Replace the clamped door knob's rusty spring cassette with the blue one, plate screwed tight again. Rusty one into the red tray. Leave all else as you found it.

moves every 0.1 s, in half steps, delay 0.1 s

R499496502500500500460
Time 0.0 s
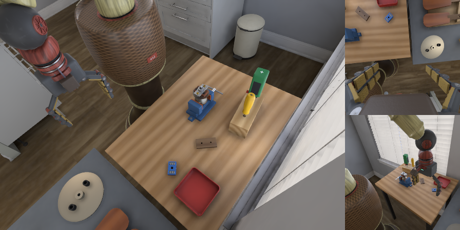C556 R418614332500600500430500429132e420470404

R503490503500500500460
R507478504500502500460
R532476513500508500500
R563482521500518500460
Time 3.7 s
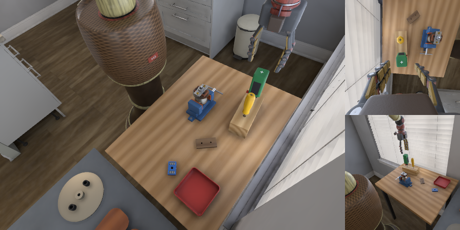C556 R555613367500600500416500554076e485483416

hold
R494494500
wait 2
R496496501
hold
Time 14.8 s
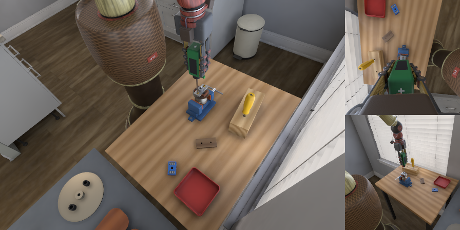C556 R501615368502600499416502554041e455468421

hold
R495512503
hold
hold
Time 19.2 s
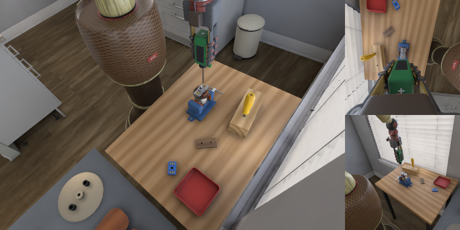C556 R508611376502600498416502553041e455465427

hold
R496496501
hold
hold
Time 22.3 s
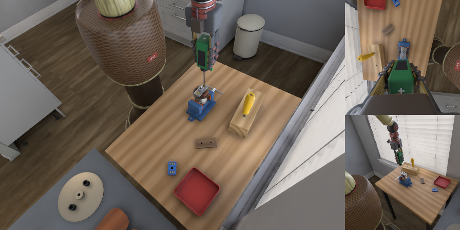C556 R509615376502600499416502554041e458468425

hold
hold
R493514502
R493512502
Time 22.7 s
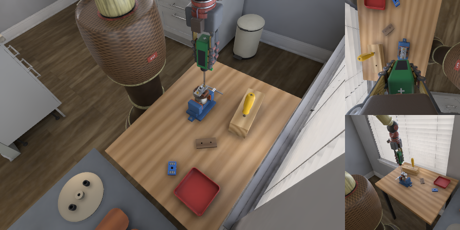C556 R509615376502600499416502554041e458468425

hold
hold
hold
hold
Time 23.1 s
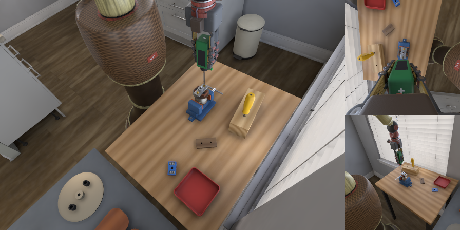C556 R509614376502600499416502554041e457468425

hold
R495512503
hold
hold
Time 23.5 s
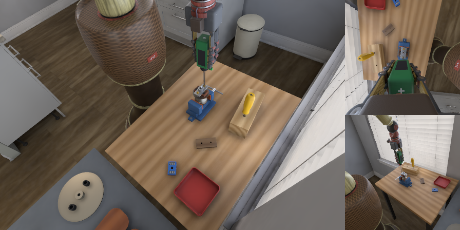C556 R509615376502600499416502554042e457468425

hold
hold
hold
hold
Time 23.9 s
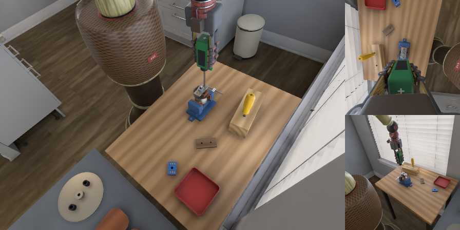C556 R509615376502600499416503554041e457468425

hold
hold
hold
hold
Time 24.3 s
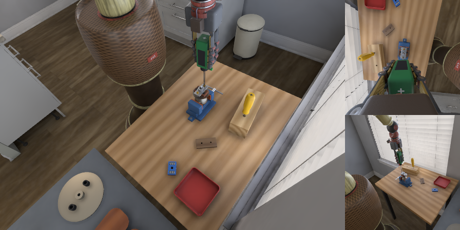C556 R509615376502600499416503554041e457468425

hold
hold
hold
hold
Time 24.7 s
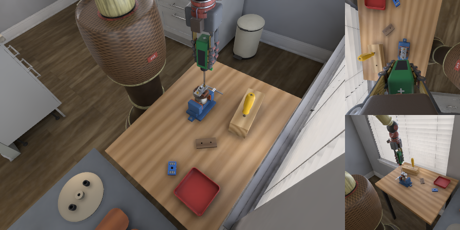C556 R509615376502600499416503554041e457468425

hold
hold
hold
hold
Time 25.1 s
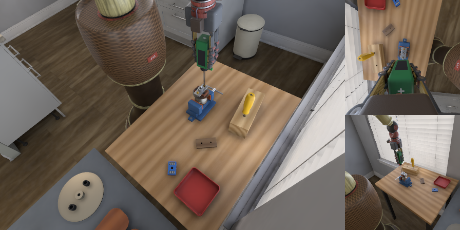C556 R509615376502600499416503554041e457468425

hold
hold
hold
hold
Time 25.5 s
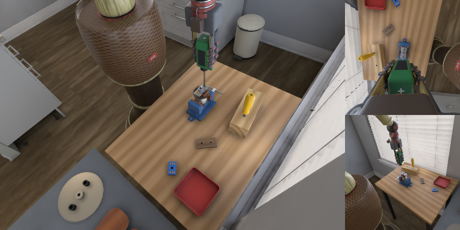C556 R509615376502600499416503554041e457468425

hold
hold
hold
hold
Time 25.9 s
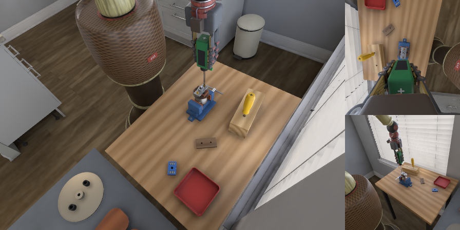C556 R509615376502600499416503554041e457468425

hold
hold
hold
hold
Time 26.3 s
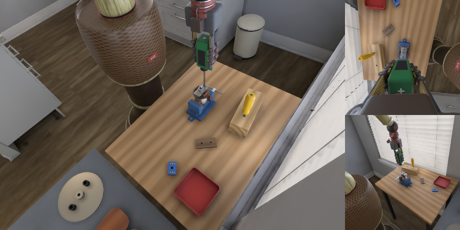C556 R509615376502600499416503554041e457468425

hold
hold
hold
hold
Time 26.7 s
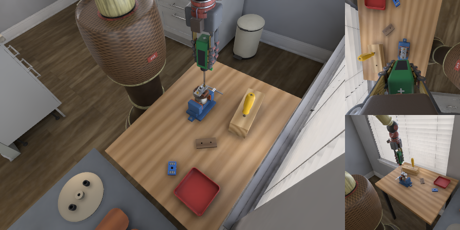C556 R509615376502600499416503554041e457468425

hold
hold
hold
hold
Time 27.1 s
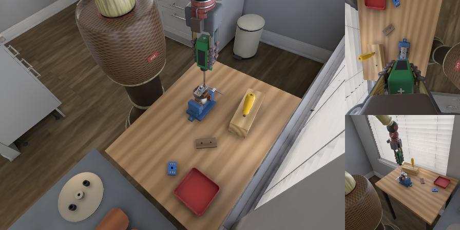C556 R509615376502600499416503554041e457468425

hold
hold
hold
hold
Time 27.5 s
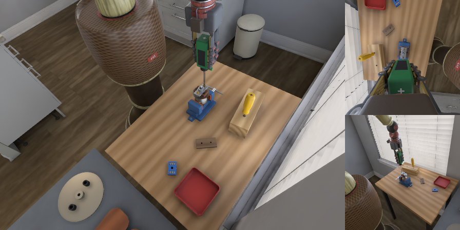C556 R509615376502600499416503554041e457468425

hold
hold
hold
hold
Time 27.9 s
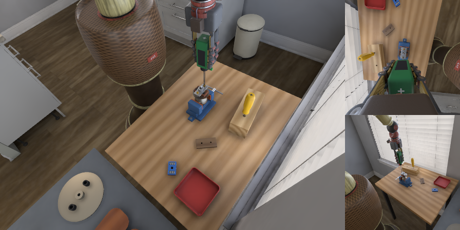C556 R509615376502600499416503554041e457468425

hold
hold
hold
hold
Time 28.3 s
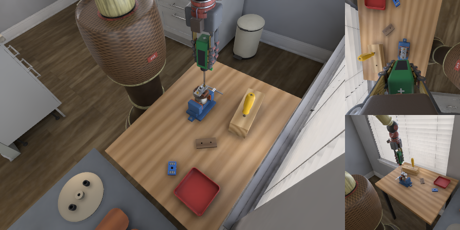C556 R509615376502600499416503554041e457468425

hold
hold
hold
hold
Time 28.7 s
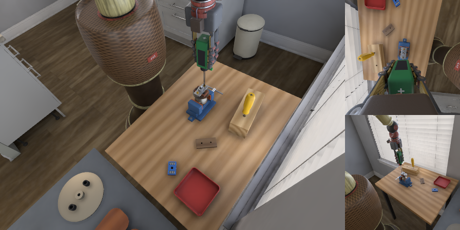C556 R509615376502600499416503554041e457468425

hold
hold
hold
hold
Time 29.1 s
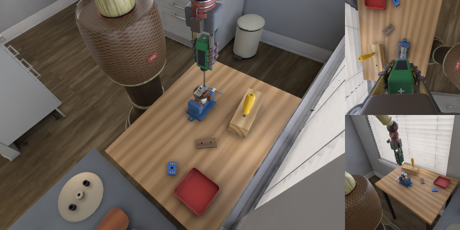C556 R509615376502600499416503554041e457468425

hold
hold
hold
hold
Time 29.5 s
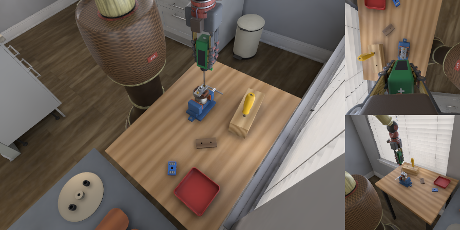C556 R509615376502600499416503554041e457468425

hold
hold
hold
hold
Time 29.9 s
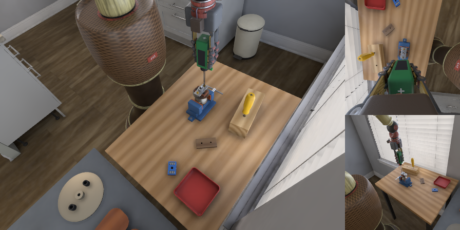C556 R509615376502600499416503554041e457468425

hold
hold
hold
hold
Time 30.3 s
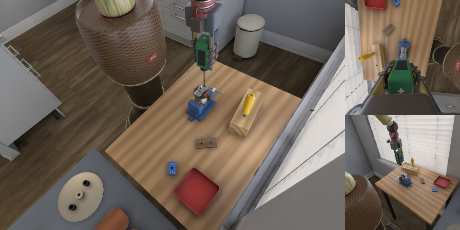C556 R509615376502600499416503554041e457468425

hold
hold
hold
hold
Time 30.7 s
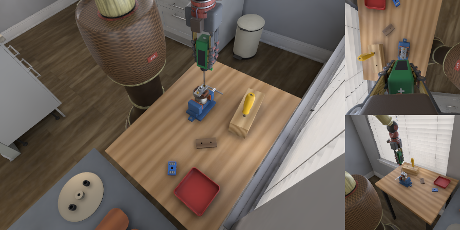C556 R509615376502600499416503554041e457468425

R495498503
R496486501
R507472498
R523466495
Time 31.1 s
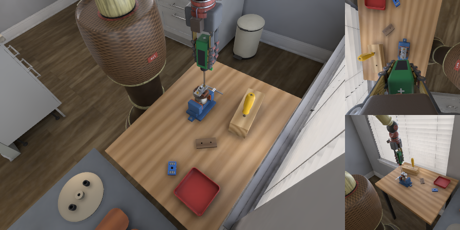C556 R509614376502600499416503554041e457467426

R552488490
R579518484
R600534478
R605532476
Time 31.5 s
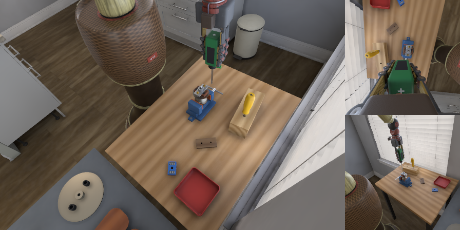C556 R518613374502600499416502554041e462469424

R604528478
R602524479
R595522481
R587520480
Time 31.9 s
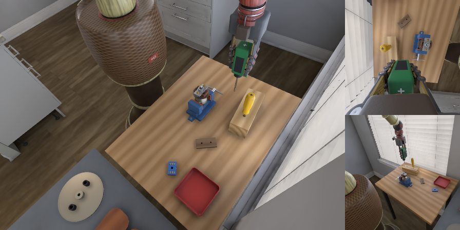C556 R540620369501600499416501554041e477480417

R564514485
R539506490
R516498497
R503494499
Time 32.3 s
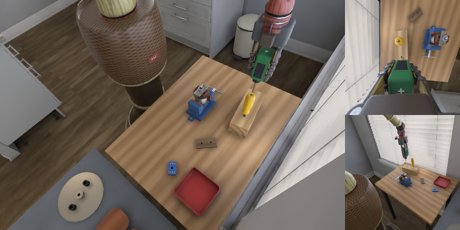C556 R554625366501600499416502554041e487488414

hold
R498494499
hold
hold
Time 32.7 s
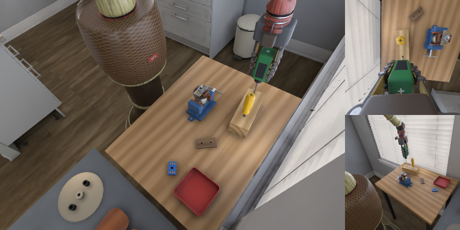C556 R555624366502600499416503554041e487488414

hold
hold
hold
R494492500
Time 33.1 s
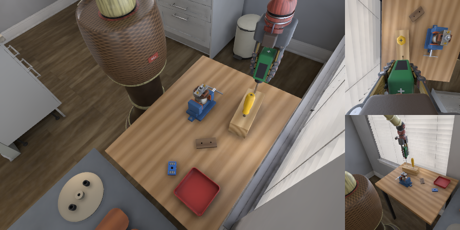C556 R555624366502600499416503554041e487488414

hold
hold
hold
hold
hold
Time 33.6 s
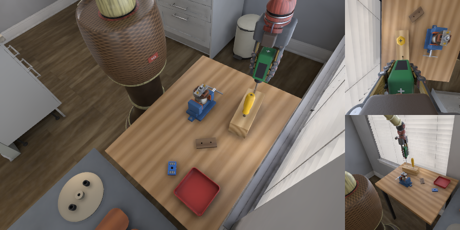C556 R555624365502600499416503554041e487488414

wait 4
R498506499
R500518500
R497528501
R500528500
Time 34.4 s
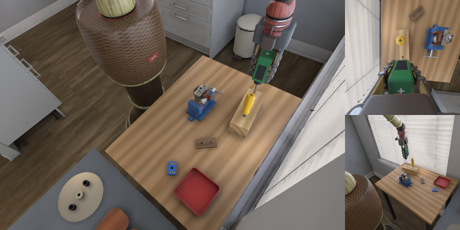C556 R555626366502600499416502554041e488489413

R497532501
R496536501
R496544501
R496550501
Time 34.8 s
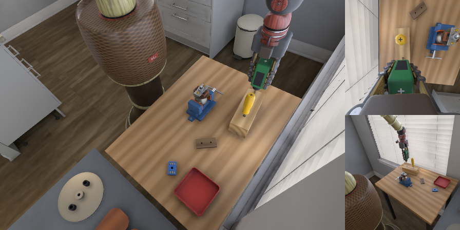C556 R556634366502600499416502554041e490494412

R496546501
R496532501
R496518501
R496512501500500500526
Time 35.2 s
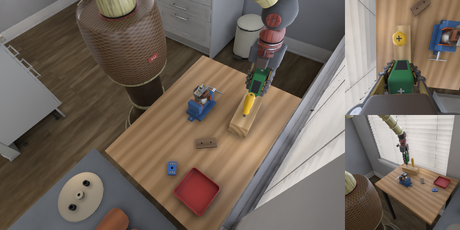C556 R555644365502600499416503554041e493499409

R497504501
hold
hold
R496498501
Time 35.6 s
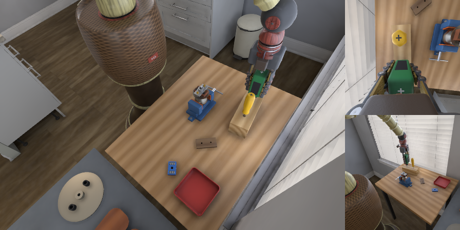C556 R556646366502600498416503554043e494501409

hold
hold
hold
hold
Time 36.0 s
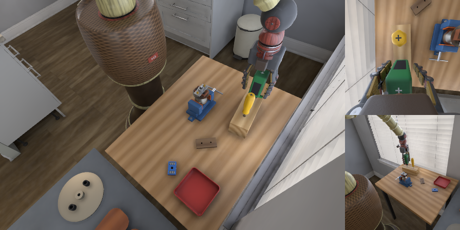C556 R555646366502600499416502554067e494501409

hold
R496484499
R498468499
R498438499
R497416501
R498394499
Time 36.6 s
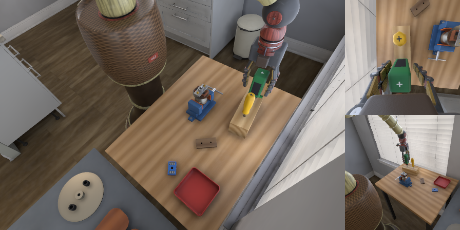C556 R555641366502600499416502554067e492497410

R491392501
R465408503500502500500
R435436506501504503500
R406472509501508503500
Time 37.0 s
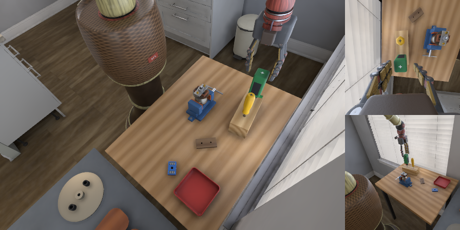C556 R553621366503600498416503554068e484485415

R393502511501508503500
R388526513501508503500
R393538513501508503500
R399548513501508503500
